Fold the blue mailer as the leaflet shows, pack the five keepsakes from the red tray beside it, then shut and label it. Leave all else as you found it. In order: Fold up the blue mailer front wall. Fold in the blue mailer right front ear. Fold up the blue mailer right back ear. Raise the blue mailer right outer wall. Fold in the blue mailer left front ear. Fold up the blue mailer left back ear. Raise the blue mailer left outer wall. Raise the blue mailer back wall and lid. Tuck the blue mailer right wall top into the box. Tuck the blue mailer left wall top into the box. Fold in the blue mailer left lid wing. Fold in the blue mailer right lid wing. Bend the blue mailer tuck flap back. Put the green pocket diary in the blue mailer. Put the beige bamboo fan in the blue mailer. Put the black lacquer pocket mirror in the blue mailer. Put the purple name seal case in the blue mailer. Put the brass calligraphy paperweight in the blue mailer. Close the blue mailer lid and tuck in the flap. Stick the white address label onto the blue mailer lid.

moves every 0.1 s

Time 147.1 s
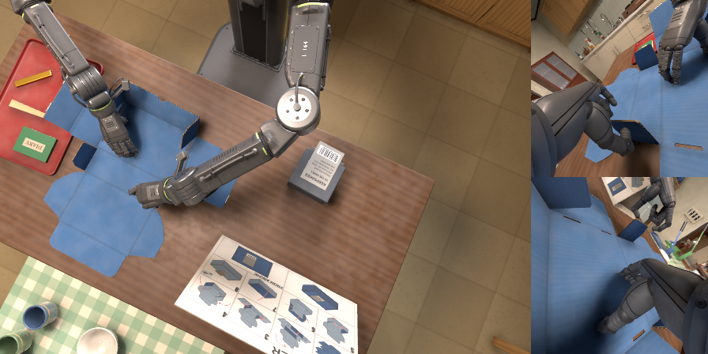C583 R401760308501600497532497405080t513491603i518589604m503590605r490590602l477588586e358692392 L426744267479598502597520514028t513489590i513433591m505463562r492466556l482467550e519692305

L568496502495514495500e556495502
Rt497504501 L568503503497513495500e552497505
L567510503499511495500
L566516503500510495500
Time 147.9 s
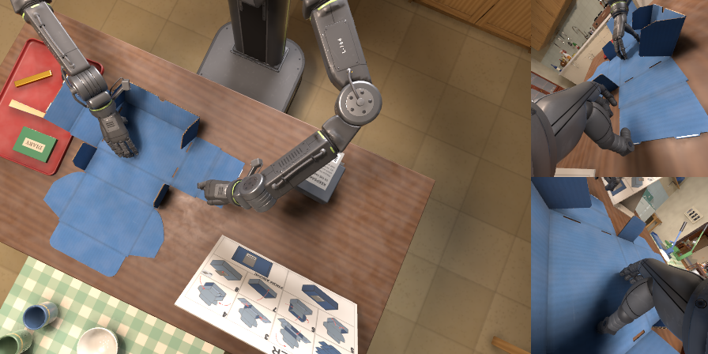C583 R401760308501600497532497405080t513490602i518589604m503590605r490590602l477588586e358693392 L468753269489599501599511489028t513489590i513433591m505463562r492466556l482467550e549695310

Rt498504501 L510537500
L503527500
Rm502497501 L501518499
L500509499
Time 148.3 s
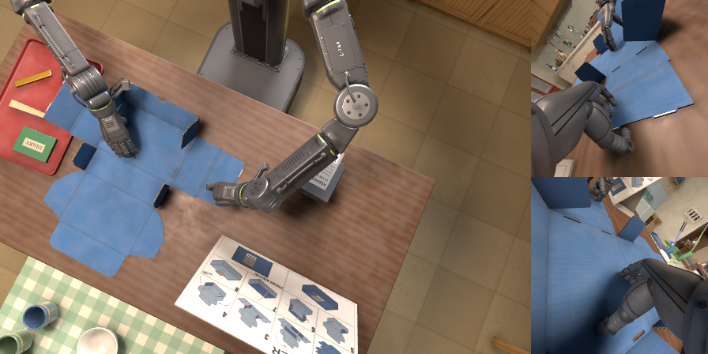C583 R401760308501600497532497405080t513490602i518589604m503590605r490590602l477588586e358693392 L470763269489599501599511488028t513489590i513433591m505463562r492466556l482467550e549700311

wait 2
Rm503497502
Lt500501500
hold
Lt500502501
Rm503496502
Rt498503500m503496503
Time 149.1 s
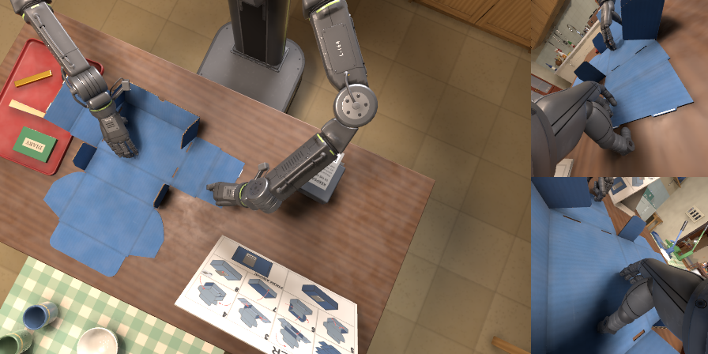C583 R401760308500600498532498405080t513491603i518589604m503590605r490590602l477588586e358693392 L470763269490599501599510488028t513489591i513433591m505463562r492466556l482467550e549699311

hold
Lt499502500
Rt498504501
Rm502495503
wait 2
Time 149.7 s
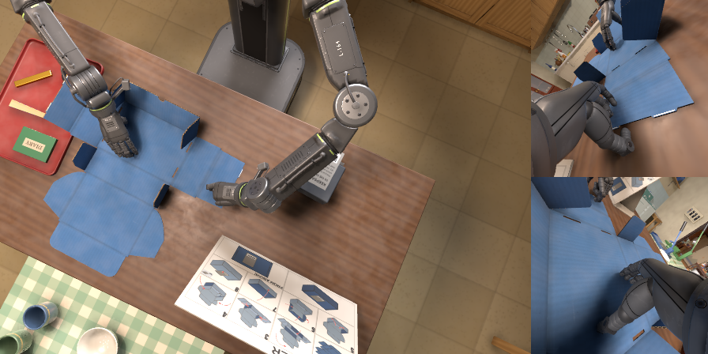C583 R401760308501600497532497405080t513491603i518589604m503590605r490590602l477588586e358693392 L470763269490599501599510488028t513489590i513433591m505463562r492466556l482467550e549699311

Rm502495502
Rt498503501
hold
Rt498503500
hold
hold
Rt498504501
hold
Rm503494502 Lt500502500
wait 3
Rt498503500
hold
hold
Rm502494502
hold
hold
L499503500
L498502501
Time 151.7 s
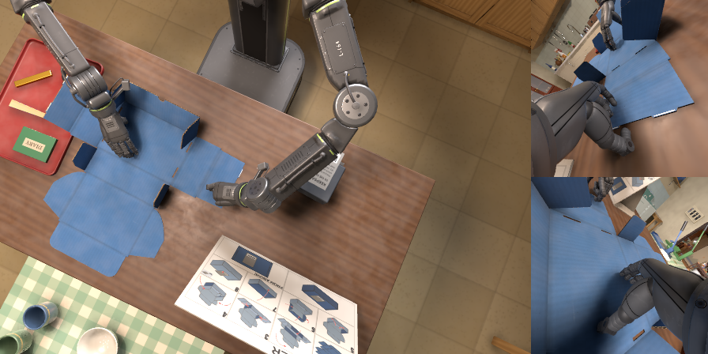C583 R401760308501600497532497405080t513491602i518589604m503590605r490590602l477588586e358693392 L470763269490599501599510488029t513489590i513433591m505463562r492466556l482467550e549699311

Rm502493503 L496502501
L495502502t501501500
L494503502
L494503503
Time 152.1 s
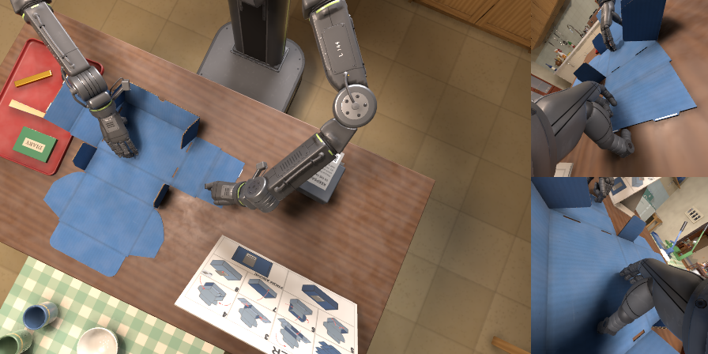C583 R401760308501600497532497405080t513490602i518589604m503590605r490590602l477588586e358693392 L469763270490599501599510488030t512490591i513433591m505463562r492466556l482467550e548699311

L495503503t501500500
L495503503t501499500
L496502502502500503500
L497501501503500506500
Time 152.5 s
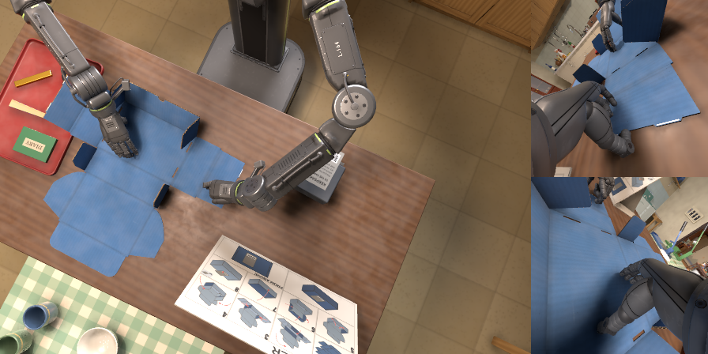C583 R401760308501600497532497405080t513490602i518589604m503590605r490590602l477588586e358693392 L468763271489599501599511488030t512491591i513433591m505463562r492466556l482467550e548700310

L498500500505500509500
Rt499504501 L498500500505500510500t502498500
L499499500507500513500
L499498500508500516500t502497499
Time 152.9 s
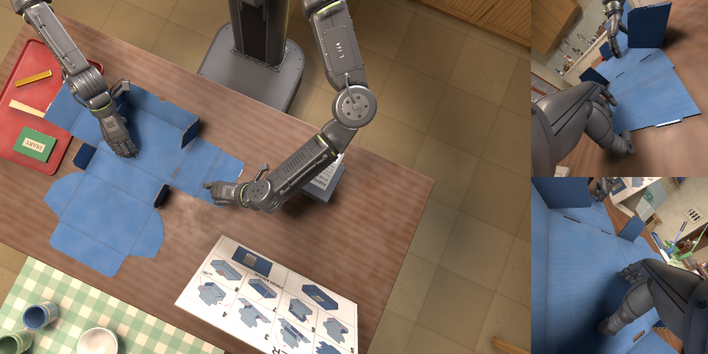C583 R401760308501600497532497405080t513490602i518589604m503589605r490590602l477588586e358693392 L468762271479597507597522489030t512491591i513433591m505463562r492466556l482467550e549703312

Rt499504501 L500497500509500518500
Rm503494503 L500497499510500519500t503496499
L499497500510500519500
L498496500509500519500e495524508
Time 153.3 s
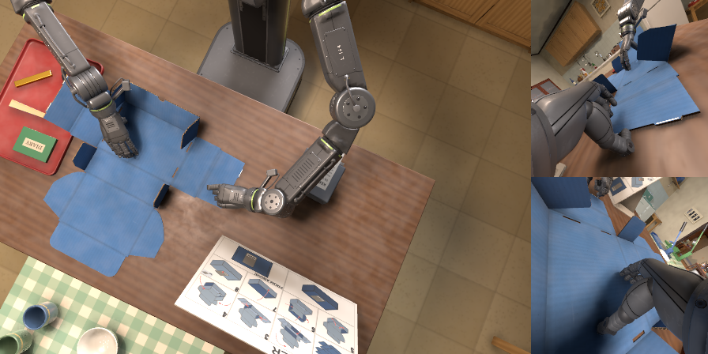C583 R401760308501600497532497405080t512490602i518589604m503589605r490590602l477588586e358693392 L468760270459590517590542492029t513490591i513433591m505463562r492466556l482467550e549710314

L497494501507499514500e496520507
Rm503495502 L495492502505500509500t502496499e498514506
L493488503503500505500e500508504
Rm503496502 L491484504502500504500e502505503
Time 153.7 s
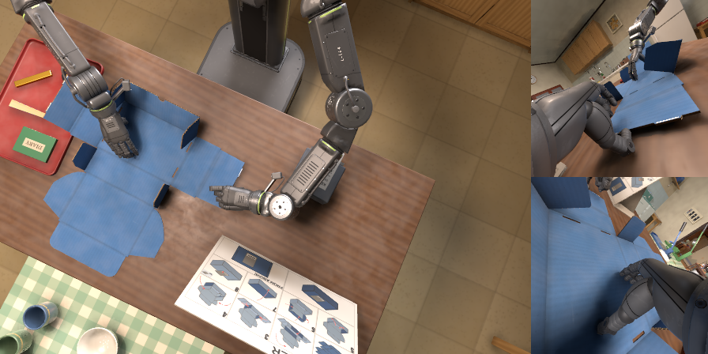C583 R401760307500600497532497405080t512490602i518589604m503589605r490590602l477588586e358693392 L469757270449583522584554495029t513490591i513433591m505463562r492466556l482467550e548714316

Rt500504501 L488479506t502496498e504501502
L485477508
L480477510
Rm503497502 L479479510500500500500t501498499
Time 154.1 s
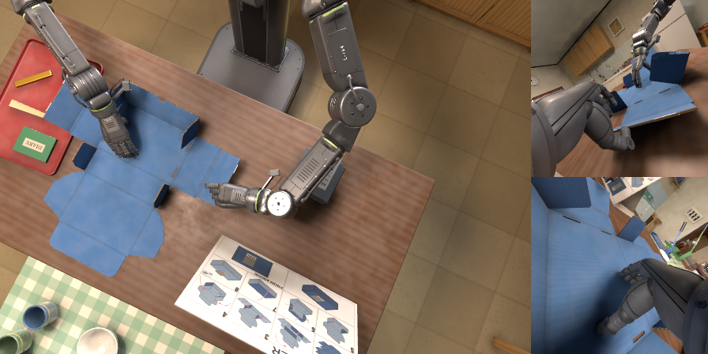C583 R401760307500600497532497405080t512490603i518589604m503589605r490590602l477588586e358693392 L466749271447582523583555495026t514487590i513433591m505463562r492466556l482467550e550713316

L489488505498500495500
Rm504497502 L503499498494500488500t500501500
L514515492492500484500
L519528489491499483500t499503501
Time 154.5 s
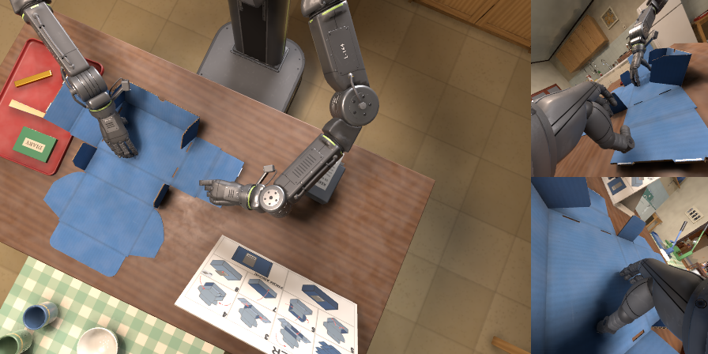C583 R401760308501600497532497405080t513491603i518589604m504590605r490590602l477588586e358693392 L465748272457588518589545492026t514486590i513433591m505463562r492466556l482467550e551710315

L518538491493500486500e498499499
L514540493495500491500e495504499
Rm502496502 L508529496e495505500
L503516498499500498500
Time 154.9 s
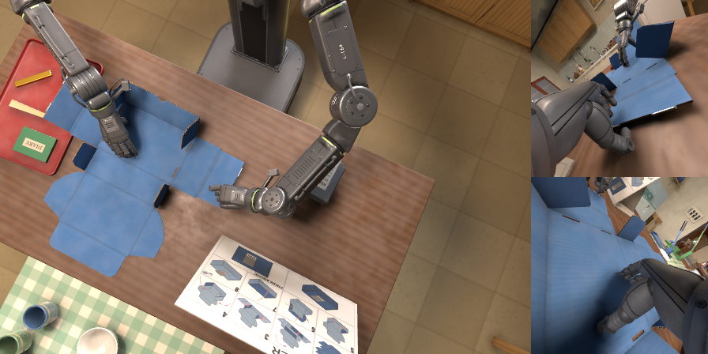C583 R401760308500600497532497405080t513491603i518589604m504590605r490590602l477588586e358692392 L471760269468594512594534490028t513489590i513433591m505463562r492466556l482467550e550710315

hold
hold
Rm502497503
Lt500501500
hold
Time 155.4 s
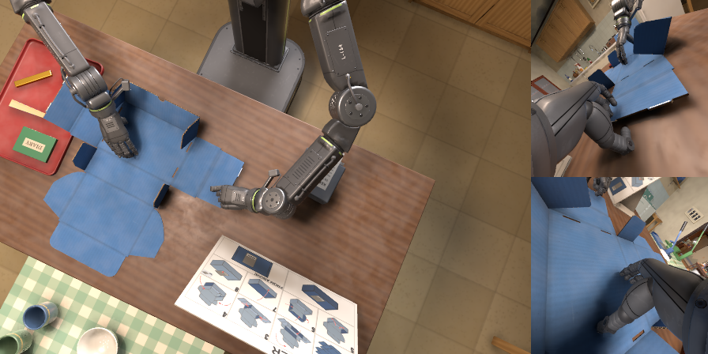C583 R401760308501600497532497405080t513491603i518589604m504590605r490590602l477588586e358692392 L471761269469594512594533490027t513488590i513433591m505463562r492466556l482467550e550711315

Rm501497502 Lt499502500
hold
hold
hold
hold
hold
Lt500502500
hold
hold
Lt500503500
Lt499503500
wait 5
Rm502497501
hold
hold
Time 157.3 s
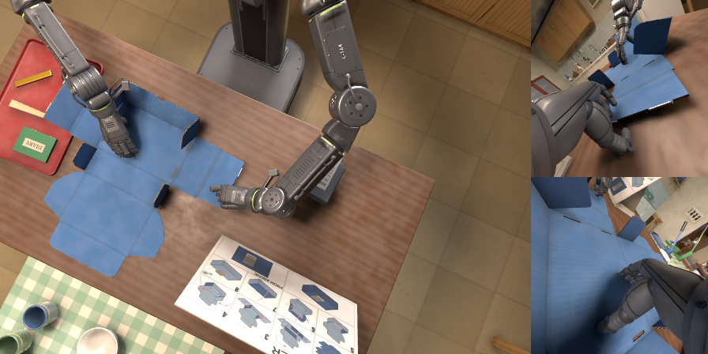C583 R401760308501600498532497405080t513491603i518589604m503590605r490590602l477588586e358692392 L471761269469594512594533490028t513489591i513433591m505463562r492466556l482467550e550711315

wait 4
Lt500503499
Rm502496503
hold
hold
hold
L496500501503500505500
L492499503506500511500
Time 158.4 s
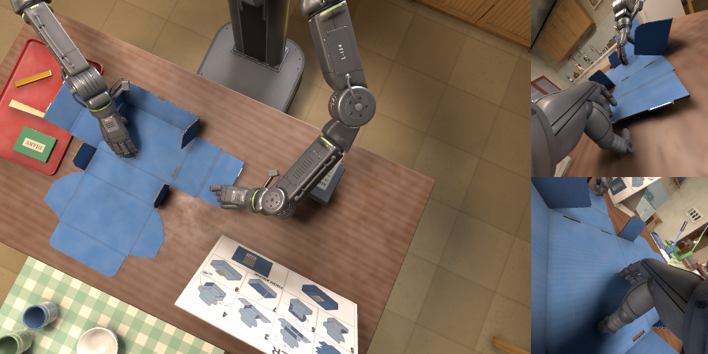C583 R401760308501600497532497405080t513491603i518589604m503590605r490590602l477588586e358692392 L471761269466593513593535490030t513490591i513433591m505463562r492466556l482467550e550711315

L489498505508500515500
L488498506508499515500t500501499
L491500505506499511500
L494499503502499507500t501500499
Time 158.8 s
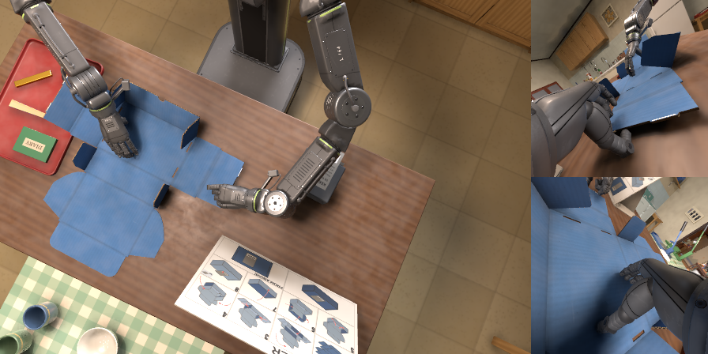C583 R401760308501600497532497405080t513491603i518589604m503590605r490590602l477588586e358692392 L467759271453586520587549494030t512491591i513433591m505463562r492466556l482467550e548715316

L494489504495499506500
L492477506489498508500t501499499
L490465507489497508500
L488460508491498506500t500499499e518488503
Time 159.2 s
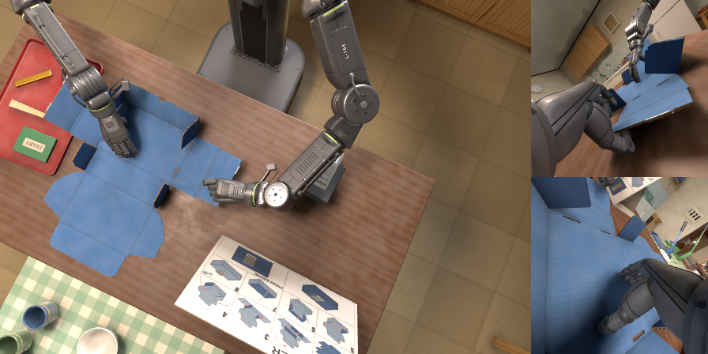C583 R401760308501600497532497405080t513491603i518589604m503590605r490590602l477588586e358692392 L464751272446584510583554491029t513489591i513433591m505463562r492466556l482467550e553715318

L485459508e511484498
Rm502497502 L482461509e505483495
L478463511500500501500
L475466512
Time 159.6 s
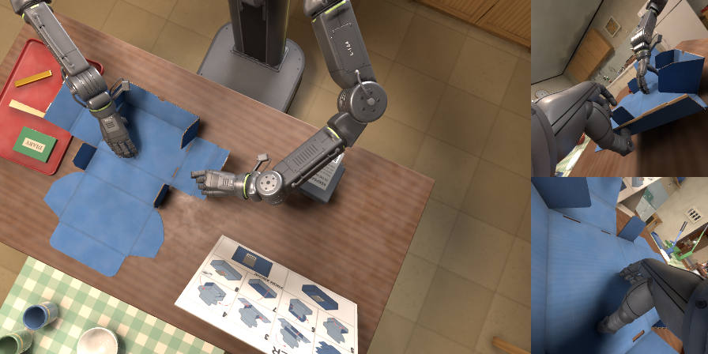C583 R401760308501600497532497405080t513491603i518589604m503589605r490590602l477588586e358692392 L458738276445583507583555490028t513489590i513433591m505463562r492466556l482467550e556710317

L471469514
L468473516
L465478517
L463482518e484491490
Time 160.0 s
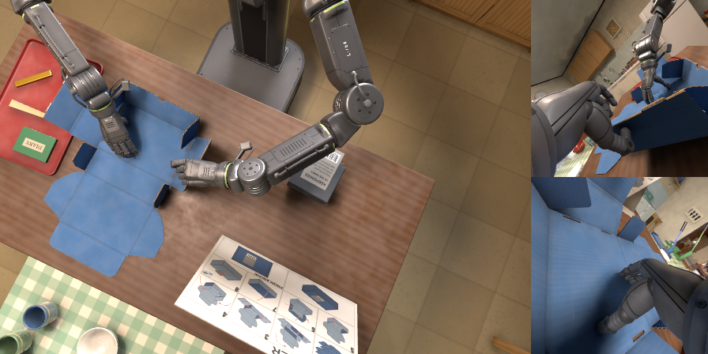C583 R401760308501600497532497405080t513491603i518589604m503589605r490590602l477588586e358692392 L447729281445583507582556490028t513489590i513433591m505463562r492466556l482467550e552706314

L461489519e481492490
Rt500503500 L460495520t500501500e479495491
L461503519e477499492
L462510519e475502493
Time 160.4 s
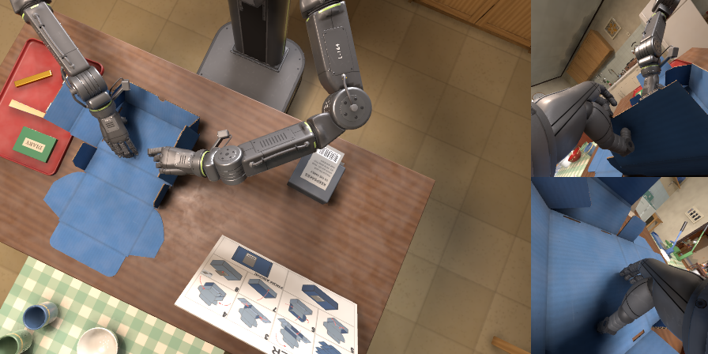C583 R401760308501600497532497405080t513491602i518589604m504590605r490590602l477588586e358693392 L434727288445583507582556490029t513489590i513433591m505463562r492466556l482467550e545704311

Rm501497502 L465518518m500500501
L468525516
L474528513
L480527509
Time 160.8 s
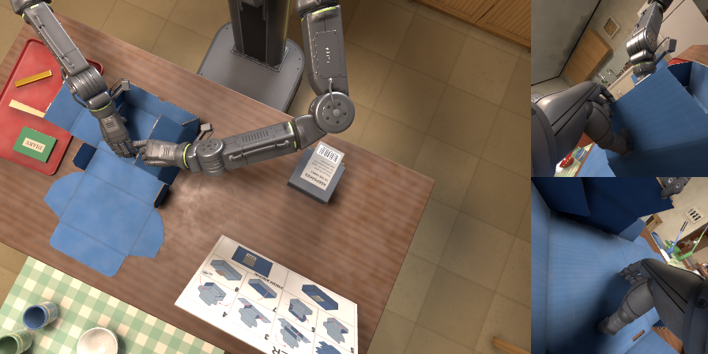C583 R401760308500600497532497405080t513491602i518589604m503590605r490590602l477588586e358693392 L424734293445583507582556490029t513488590i513431591m505463563r492466556l482467550e537707310

L488521505
L495511503500499499500
L505488505499498494500
L513470508499497487500t501500501i500502500
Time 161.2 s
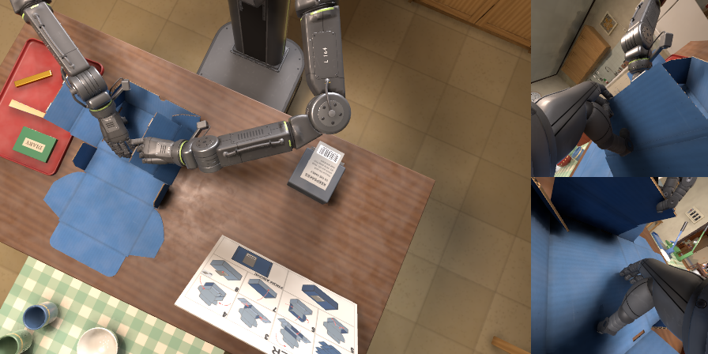C583 R401760308501600497532497405080t513491602i518589604m503590605r490590602l477588586e358693392 L423735295449586506585552490029t512489590i513432591m505463563r492466556l482467550e535707309

Rm502496503 L521459504499493484500t502495500i501505499m500500498r500500499l500500499e515428489
Rt500503501 L527461495500489483500t501500500i500500501m499500500r499500500l500501500
L530468487500485483500t500501500i500499500
L529475483500485485500t500503500m500500501
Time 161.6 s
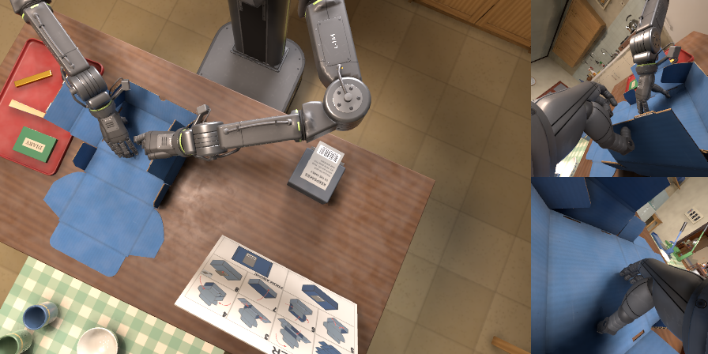C583 R401760308501600497532497405080t513491603i518589604m503590605r490590602l477588586e358693392 L432723294466594500594534501028t513488591i513433591m505463562r491467555l482468550e540684307

L521484486500488489500
L511492491r501500500
hold
Rm501497502
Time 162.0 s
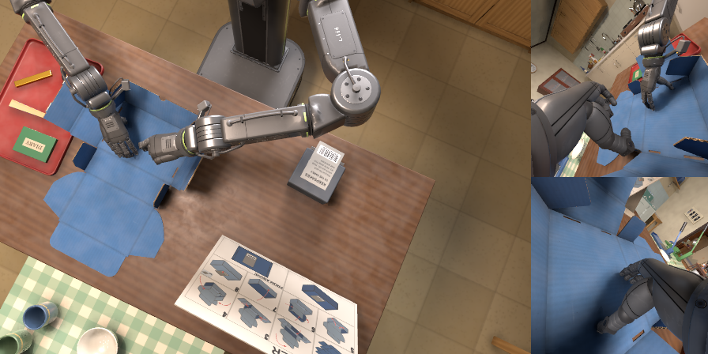C583 R401760308501600497532497405080t513491603i518589604m503590606r490590602l477588586e358693392 L436720291473596497596528509029t513489591i513432591m505463563r492467555l482468550e543677307

L500500499l500499500
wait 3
L500501500
Rm502497501
hold
L500501499
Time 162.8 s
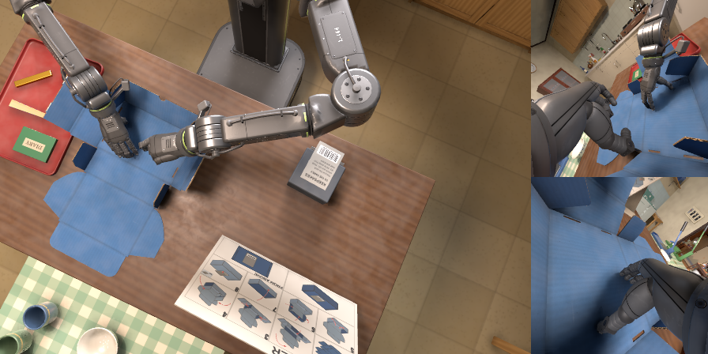C583 R401760308501600498532498405080t513491603i518589604m503590605r490590602l477588586e358693392 L436720291473596497596527509029t513489591i513432591m505463563r492467555l482467550e543677308

hold
hold
Rm501497502
hold
hold
hold
Rm501497503
hold
hold
hold
Rm502497502
hold
hold
hold
hold
hold
hold
hold
hold
Rm501497502
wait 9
Rt499503501
hold
hold
hold
hold
Rt500503500
hold
hold
hold
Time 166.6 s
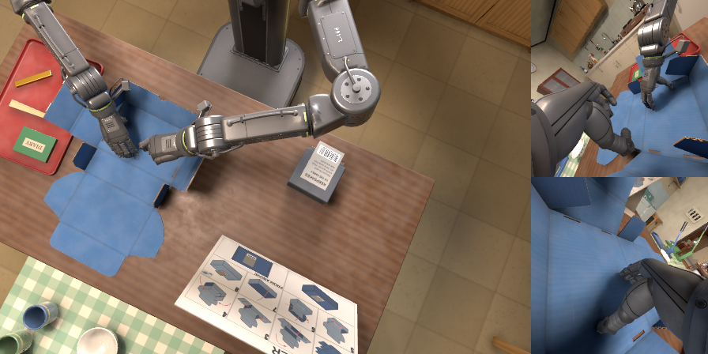C583 R401760308501600497532497405080t513491603i518589604m503590605r490590602l477588586e358693392 L436720291473596497596527509029t513489591i513432591m505463563r492467555l482467550e543677307

hold
hold
hold
hold
hold
Rm502497502
hold
hold
hold
hold
hold
hold
Rm501496502
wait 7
L493511481500505494500t500498500i500503500
L485521462499510487500t501492500i501508500
L479528449499514483500i500503500
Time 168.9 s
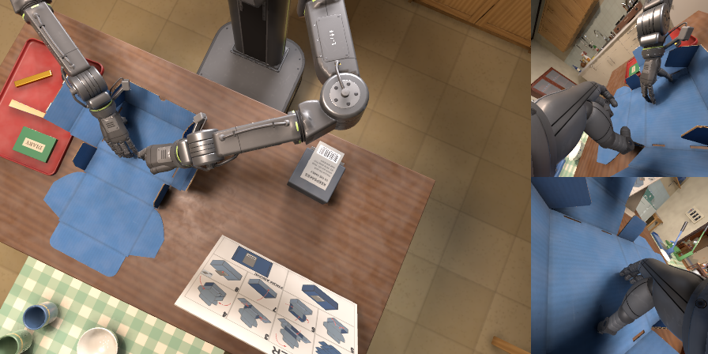C583 R401760308500600497532497405080t513491603i518589604m503590605r490590602l477588586e358693392 L435723286478598498598522505025t513487591i513435591m505463563r492467555l482467550e537679306

L477530446499515482500t500490498i501509497m500500498r500499498l500500498
L479529451499514483500t500499500i500503500m500501500r499500500l501500500
L481528456499512485500i501504501m500501500
Rm502496503 L484529464499510487500t500502501m500500501r500500501l500500501
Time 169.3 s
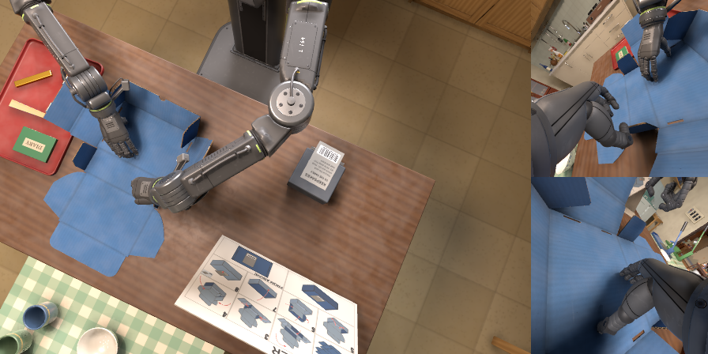C583 R401760308501600497532497405080t513491602i518589604m503590605r490590602l477588586e358693392 L428734267500600500599500486016t514482590i514441591m505464562r491466555l482467550e512686305

L488535474499507491500t500498500i500502501
L493540484499504494500t501492498i501508497m500499499r500500499l500500499
L498543493t501499500i500501500m500499500r500500501l501500500
Rm501496502 L500537499t501499500m500500501r500500501e468517518
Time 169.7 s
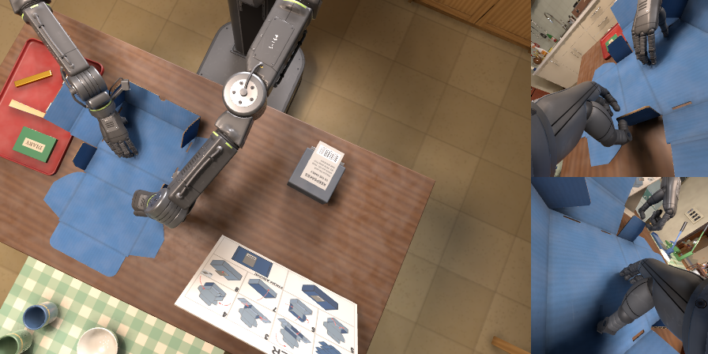C583 R401760308501600497532497405080t513491603i518589604m504590605r490590602l477588586e358693392 L425747262506600500598494481011t514478590i515445591m505463562r492466555l482467550e488692313

L501524501t500502501m500500501
hold
Rt499503501
Rm501495502 Lt500495500i500505500r500500499
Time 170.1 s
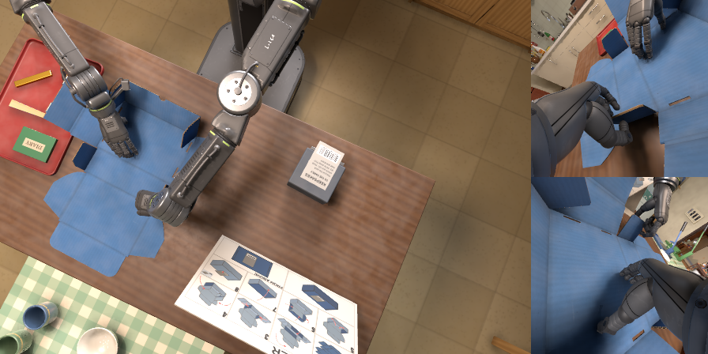C583 R401760308501600497532497405080t513491603i518589604m504590605r490590602l477588586e358692392 L425751262507600499598493481013t514479591i515443592m505463563r492466556l483467550e485695315

hold
Li500505500
Li501505500
Rm501496502 Lt500498500i501505500
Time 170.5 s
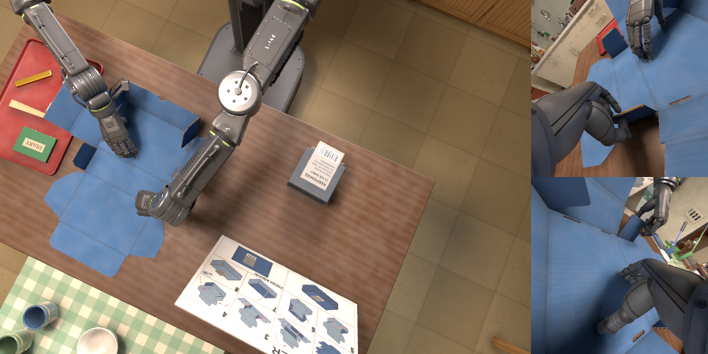C583 R401760308501600497532497405080t513491603i518589604m503590605r490590602l477588586e358692392 L425751262507600499598493481005t514474591i515450592m505463563r492466555l483467550e485695315

Lt500503500i501505500
Li500505500
Li500505500
Lt500498499i500502499
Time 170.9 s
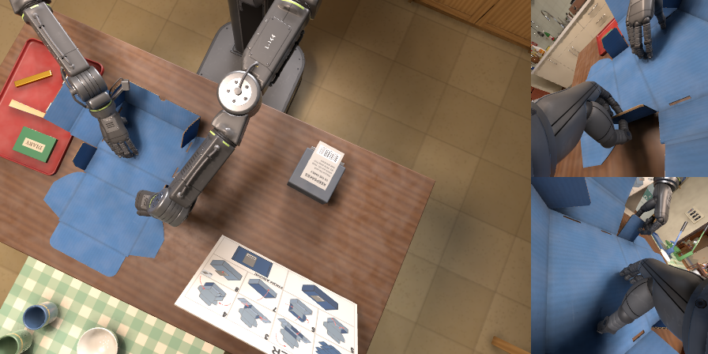C583 R401760308501600497532497405080t513491603i518589604m503590605r490590602l477588586e358692392 L425751262507600499598493481005t514477591i516456592m505463563r492466555l483467550e485695315

Lt501489496i502508495m500500498r500500499l500500498
Lt500496500i500502500m500500499r499500500l499500500
Lt500499500i499500500
Lt501491496i500507496m500501499r500500499l500500499
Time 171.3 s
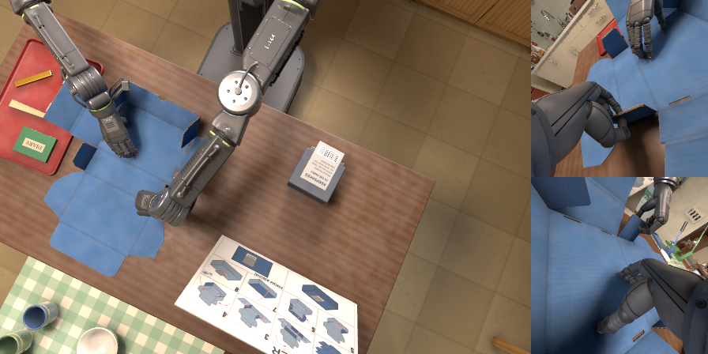C583 R401760308501600497532497405080t513491603i518589604m503590605r490590602l477588586e358692392 L425751262507600499598493481000t514473590i516458591m505463562r491466555l482467550e485695315

Lt502482489i503515488m500500497r500500497
Lt504478485i505518483
Lt504479486i504518484m500500497l501500498
L501499500499500499500t504476485i505520482m500500497r500500498
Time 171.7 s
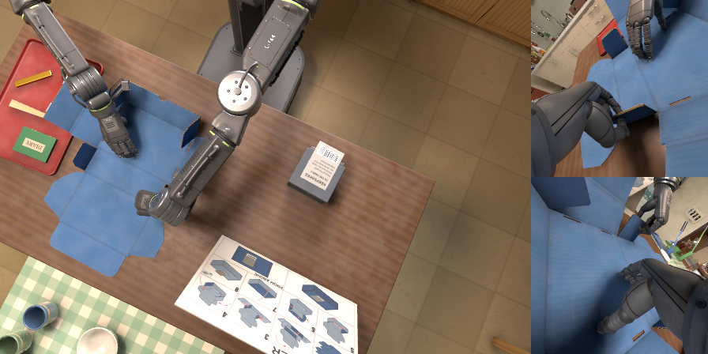C583 R401760308501600497532497405080t513491603i518589604m503590605r490590602l477588586e358692392 L425751262507600499598493481000t514471590i516459590m505462559r491466552l482467548e485695315

L503495504498500498500r500500498l501500498
L505491511497500498500r500500498l500500498
L508488518496500497500m500500497r500500498e554484477
L510488524495500497500e549480482
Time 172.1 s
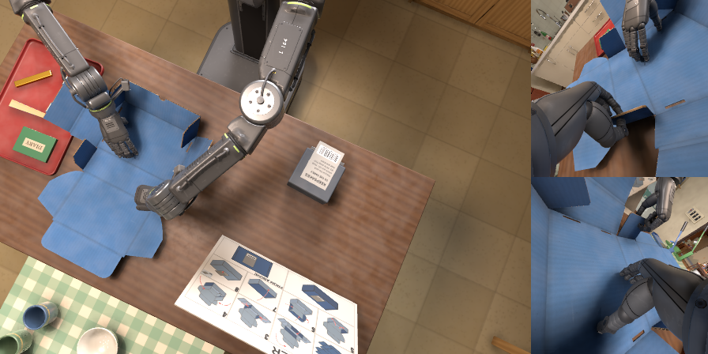C583 R401760308501600497532497405080t513491603i518589604m504590605r490590602l477588586e358692392 L426749265510599494598489481000t513471591i516459591m505461557r492467550l482467545e498693309

L512490529494499497500t505477483r500499498l500499498e542478485
Rt499503500 L513493531492499498500t506476482m500500498e540478489
L513497534489499500500
L513502534486499502500
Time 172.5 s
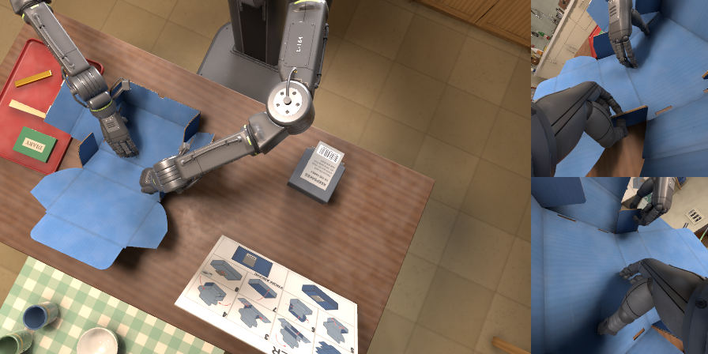C583 R402760308501600497533497406080t512490602i518589604m507590605r490590602l477588586e358693392 L431746275512598483598486484000t512471591i516460591m505461555r492466548l482466544e512685305

Rt500504501 L514509533485500504500m500501499r500499499l500499499
Rt501504501 L514515530486500505500
Rm497496503 L513518526488500506500
Rm496496503 L510518520491500505500t503485491i502511492e515497500
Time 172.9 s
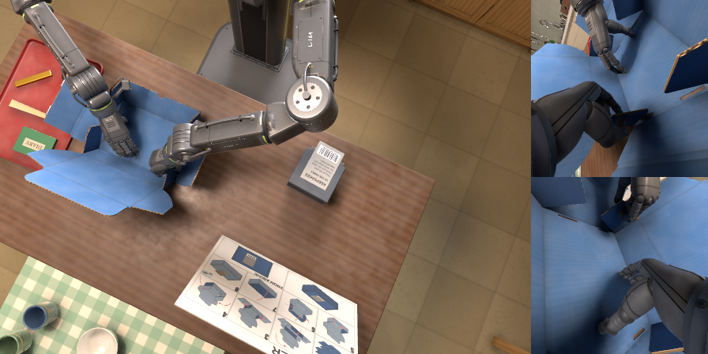C583 R402760308501600497533497406080t511491603i518589604m506590605r490590602l477588586e358693392 L435749284506594466599489487000t513472591i517460590m505461554r492465547l481465543e522680305

L506514511t500498499i500501500m500500501
Rt502503501m495495502 Lt500501500i500499501r500501501l500501501
Lt500501500i499498501
Rt503503501m495495502 Lt501501500i500497501
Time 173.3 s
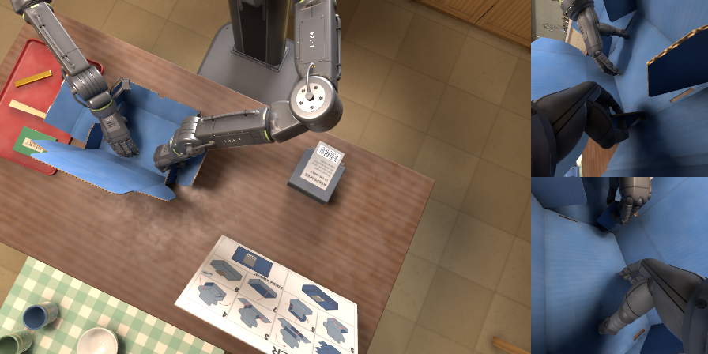C583 R402760308501600497534497406080t511491603i518589604m506590605r490590602l477588586e358692392 L436751286504593463599491487001t512474591i516459590m505461555r492465547l481466544e524679305

Rm494495502 Lt501502500i500497501
Lt501507500i498489501m500501502r500500503l501500501
Rt504503501 Lt501512499i498484501m500502505r500501504l501501503
Rm494496502 Lt502512499i498486500m500502506r500501504
